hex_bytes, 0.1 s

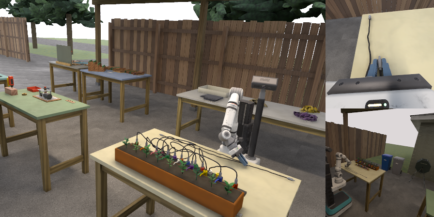R 601 790 1452, 60 66 -46, -61 0 -79, 14. Base. Camera 816, 2 29 96, 100 -6 0

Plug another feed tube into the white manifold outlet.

86680678886678B79FFFF800800800
